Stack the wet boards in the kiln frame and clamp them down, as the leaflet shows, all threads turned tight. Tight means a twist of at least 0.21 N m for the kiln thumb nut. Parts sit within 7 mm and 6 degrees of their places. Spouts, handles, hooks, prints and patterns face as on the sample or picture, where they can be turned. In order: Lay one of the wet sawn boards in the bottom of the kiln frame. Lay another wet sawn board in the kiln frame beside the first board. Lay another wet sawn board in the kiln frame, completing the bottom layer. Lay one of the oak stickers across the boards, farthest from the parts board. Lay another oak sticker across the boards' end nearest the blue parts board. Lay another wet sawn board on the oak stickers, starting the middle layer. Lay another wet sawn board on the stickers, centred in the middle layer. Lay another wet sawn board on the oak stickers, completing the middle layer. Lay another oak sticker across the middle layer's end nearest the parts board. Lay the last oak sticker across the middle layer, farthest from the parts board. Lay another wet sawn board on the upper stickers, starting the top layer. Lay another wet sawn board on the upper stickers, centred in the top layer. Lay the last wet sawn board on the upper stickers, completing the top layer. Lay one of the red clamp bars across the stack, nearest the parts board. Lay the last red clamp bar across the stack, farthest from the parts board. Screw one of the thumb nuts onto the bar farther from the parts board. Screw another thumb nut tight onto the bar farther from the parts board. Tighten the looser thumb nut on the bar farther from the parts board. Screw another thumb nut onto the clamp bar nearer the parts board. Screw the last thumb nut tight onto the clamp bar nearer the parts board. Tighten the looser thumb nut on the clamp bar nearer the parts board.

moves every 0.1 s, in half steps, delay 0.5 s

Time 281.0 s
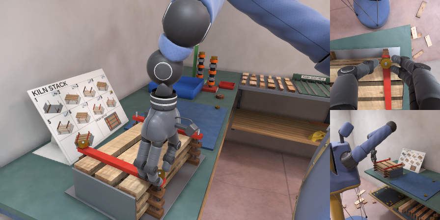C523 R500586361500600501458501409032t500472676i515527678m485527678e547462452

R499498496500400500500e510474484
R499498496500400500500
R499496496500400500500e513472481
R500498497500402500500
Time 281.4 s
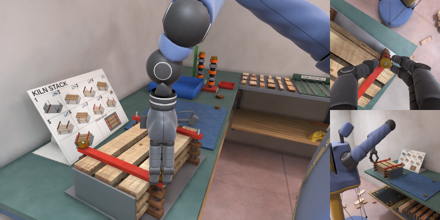C523 R500586361500600501524501403031t500472676i515526678m485526678e548458450

R500498497500402500500e511472480
R500498497500402500500
R500496494500402500500e513472475
R502498496500402500500
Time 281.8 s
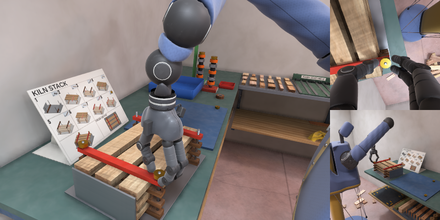C523 R500586361500600501584501445031t500472676i515526678m485526678e550452446

R502498496500400500500e513472473
R502498496502400499500
R503498495502402499500
R503498497500402500500e515474474
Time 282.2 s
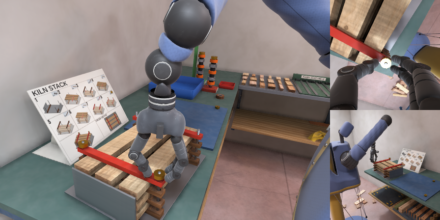C523 R499586360500600501599500515031t500472676i515526678m485526678e553445441

R504498499499402498500
R503498497499400498500
R503498497500400500500e515474469
R503498497500400500500
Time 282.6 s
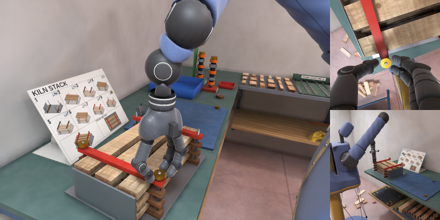C523 R500586360500600502563499578031t500472676i515526678m485526678e556439434

R503496500500398500500e518474466
R503498500500398500500
R503498500500396500500e517476464
R502498499500408500500t500508500i500491500m500492500
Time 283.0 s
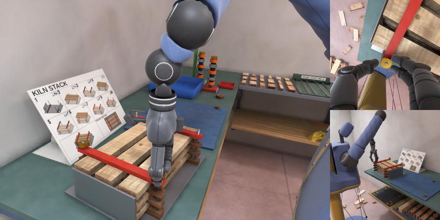C523 R500586360500600501494499600031t500472676i515526678m485526678e560433427

R502496499500426500500t500502500i500498500m500499500
R503498500500452500500t500509497i500493498m500493498
R503498500500478500500t500505500i500495500m500501500
Rt500504500
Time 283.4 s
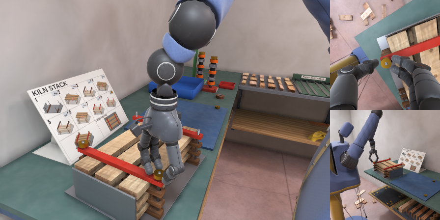C523 R501586360500600501426499568031t500472676i515526678m485526678e564427419

Rt500501500i500498500m500498500
Rt500509496i500492496m500491497
R500500497500514500500t500507497i500494497m500492498e496504501
R502500496500536500500t500508497i500493497m500493498
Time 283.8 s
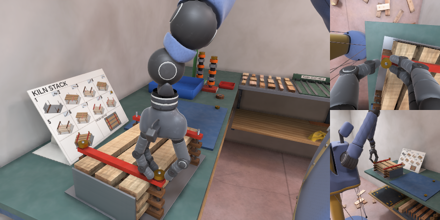C523 R501586360499600501406499535020t500479675i515521678m485522677e566425416

R502498496500562500500t500509496i500493497m500492497
R500498494500584500500t500511495i500491496m500490496
R499498496500598500500t500514494i500488495m500488496e480526538
R499498496500604500500t500516493i500486495m500487495
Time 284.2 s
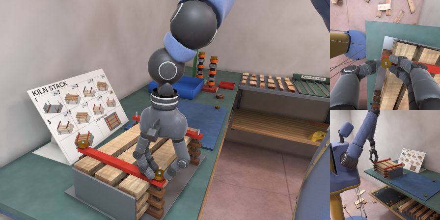C523 R501586360500600501408499539017t500480676i515519677m485521677e566425416

R499498496500604500500t500517493i500486495m500486495e482528537
R499498496500604500500
R500498497501604502500
R499498498501604502500t500516493i500485494e482530537
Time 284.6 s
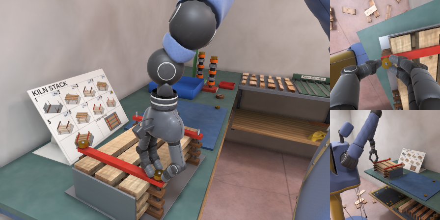C523 R500586360500600501444499583016t500481675i515519677m485520677e562429422

R499498498500602500500
R500498500500602500500e483532533
R500498500501600502500
R502498499501600502500
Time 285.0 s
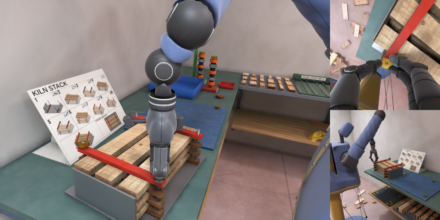C523 R500586360500600501518499598016t500481675i515519677m485520677e558435430

R502498499500598500500e484532530
R502500499500598500500
R502500499500600500500e485530526
R502498499500600500500
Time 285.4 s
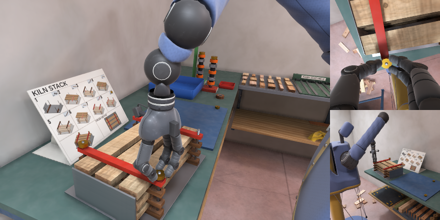C523 R499586360500600501581500559016t500481675i515519677m485520677e555441437

R502498499500598500500
R502500499500598500500e485534523
R503500497501600502500
R503498497501600502500
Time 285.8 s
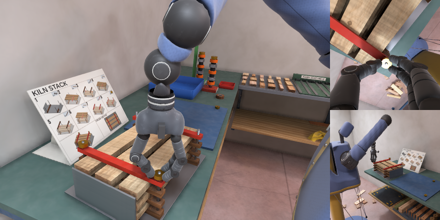C523 R499586361500600501599500489016t500481675i515519677m485520677e552448443

R503500497500598500500e489532520
R503500497500598500500
R503500497500600500500
R503500497500600500500e489532518
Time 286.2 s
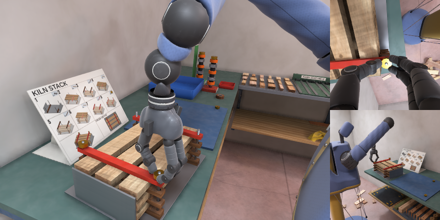C523 R499586361500600501567501425016t500481675i515519677m485519677e549454448

R503500497500598500500
R503500495500598500500
R502500496500600500500e488530513
R502500496500598500500
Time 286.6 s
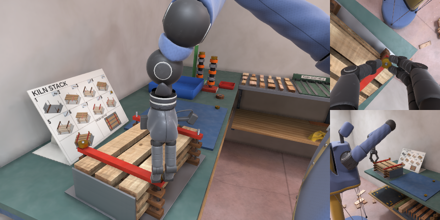C523 R500586361500600501499501400016t500481675i515518677m485519677e547461452

R503500495500592500500t500510496i500492498m500492498e495512504
R502500496500576500500t500502500i500498500m500499500e508484493
R502498496500544500500t500499500i500501500m500501500
R500498497500496500500t500497500i500502500m500502500e506486495
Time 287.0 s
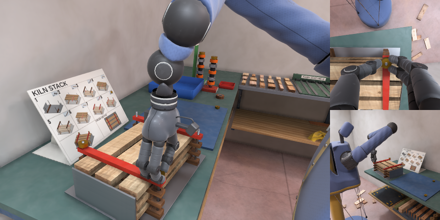C523 R501586361500600501432500427015t500481675i515519677m485519677e544467455

R499500498500454500500t500497499i500503499m500502499e506484495
R499500498500422500500t500498500m500502500
R499498498500408500500t500499500m500502500e509476489
R499498498500408500500
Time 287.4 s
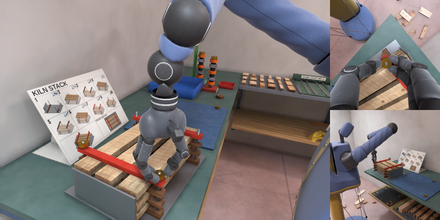C523 R501586361500600501404500472018t500480676i515520677m485521677e545466454

R499498498500410500500m500500499
R499498498500408500500i500501500m500499500e505492496
R499498498500404500500t500499501i500502501m500501501
R499498498500402500500t500499500m500501501
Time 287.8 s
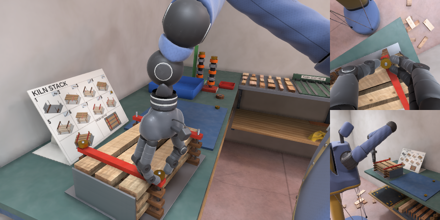C523 R500586361500600501429500430024t500476675i515522677m485523677e546462452

R499498496500402500500t500499500e508474482
R499498496502402499500t500499500m500501500
R499498496500400500500t500498500i500501500
R500498497500400500500t500498501i500502501m500502501e513472481
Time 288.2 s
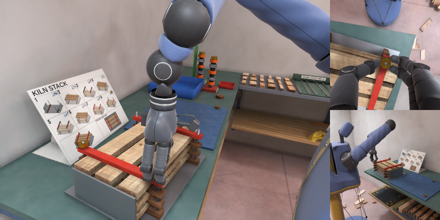C523 R500586361500600501490501401025t500476676i515523677m485523677e548458451

R500498497500402500500
R499498496500402500500e513470475
R499498496500400500500
R500496497500402500500
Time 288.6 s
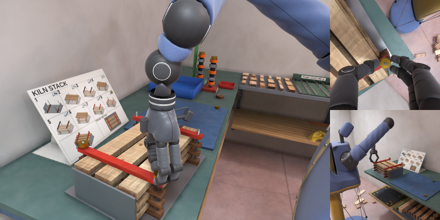C523 R500586361500600501559501420027t500474676i515524677m485524677e550453446

R502498496500402500500e513472475
R502498496500402500500
R503498495500400500500e515472471
R502498496500400500500
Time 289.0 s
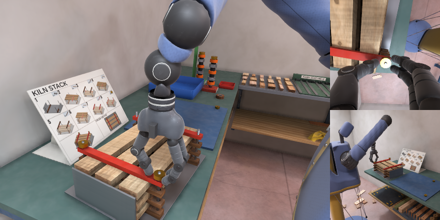C523 R499586361500600501598500480030t500473677i515526678m485526678e553446441

R503498497500400500500e515472471
R503498497500400500500
R503498497500398500500e515474469
R503498497500396500500
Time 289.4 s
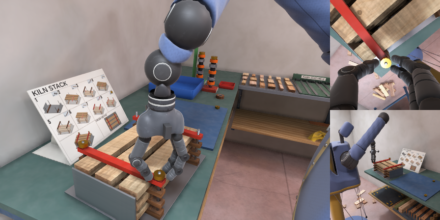C523 R500586360500600501586499551030t500473677i515526678m485526678e556439434

R503496500500396500500e518474466
R504498499500396500500
R504498499500398500500e516476463
R502498499500398500500
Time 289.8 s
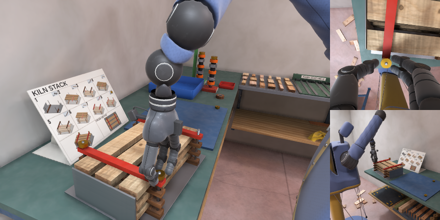C523 R500586360500600501528499596030t500473677i515526678m485526678e560433427

R500496500500398500500t500503500i500497500m500497500
R503498500502412499500t500505500i500494500m500494500
R503498500502432499500t500505500e498502501
R502498499500462500500t500505500i500494500m500494500
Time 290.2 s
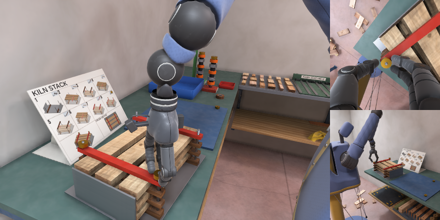C523 R501586360499600501453499588030t500473677i515526678m485526678e564427419

R502498499499486498500t500505500i500494500m500499500e493510519
Rt500502499i500498499m500497499
R502500496500500500500t500509496i500493497m500492497
Rt500514494i500488495m500486495
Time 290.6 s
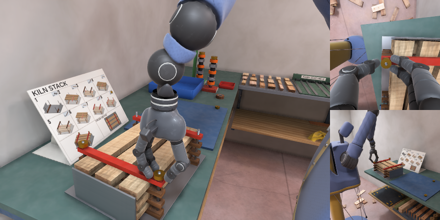C523 R501586360500600502409499542022t500477677i515522678m485522679e566424414

R503498497500502500500t500516493i500487495m500485495
R502498496500520500500t500518492i500485494m500484494
R502498496500542500500t500520491i500484493m500483493
R502498496500568500500t500519492i500484494m500482493
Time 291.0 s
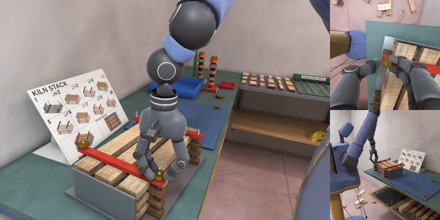C523 R501586360500600501407500536019t500479676i515520678m485521678e565425416

R500496494500590500500e483522533
R500496494500600500500
R499498496500602500500
R499498496500602500500e480530538
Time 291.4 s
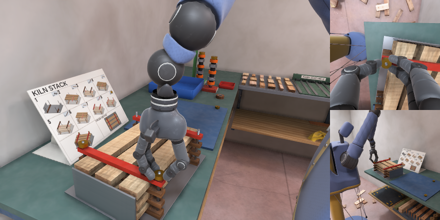C523 R501586360500600501413499549016t500481675i515519678m485520678e564426418

R499498496500604500500
R499498496501604502500
R500498497501602502500e483530536
R500498497500602500500
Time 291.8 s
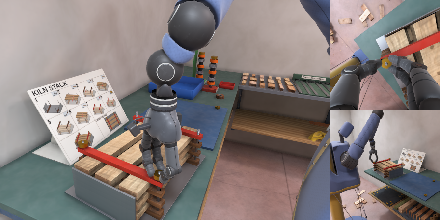C523 R500586360500600501464499593016t500481676i515519678m485520678e561431425

R499498498500602500500e483532533
R499498498498602501500
R502498499500602503500e485532531
R502498499500602500500
